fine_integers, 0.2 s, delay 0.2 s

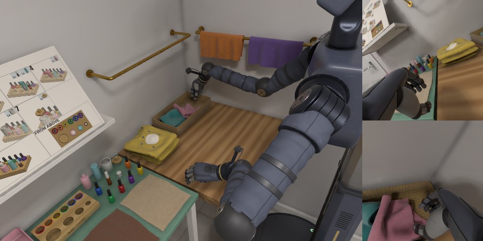R 700 -342 101, 12 29 -95, 64 -75 -16, 36, tips 15 21 124, 21 72 125, 4 73 125, -13 73 122, -27 75 109. L 425 207 78, 45 -7 -89, -88 -23 -42, 32, tips 15 -24 124, 21 -70 126, 4 -70 125, -13 -71 122, -28 -73 109. Base. Camera 95 819 858, 43 -70 -58, -88 -47 -8
70027,-34206,10057,-27194,-9599,-3053,3604,1498,2123,12426,2075,7195,12539,362,7257,12545,-1278,7255,12180,-2739,7452,10915,42550,20653,7787,-22188,17827,-5905,3172,1511,-2359,12418,2126,-7039,12570,399,-7022,12541,-1270,-7075,12162,-2752,-7304,10916,0,0,0

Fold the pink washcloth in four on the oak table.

69623,-34137,9082,-26849,-7026,-2664,3559,1494,2134,12426,2148,7225,12548,364,7263,12542,-1202,7326,12174,-2735,7462,10914,42593,20687,7833,-22189,17823,-5907,3168,1520,-2278,12489,2130,-7075,12579,411,-7056,12580,-1261,-7044,12138,-2792,-7294,10874,2,-1,3
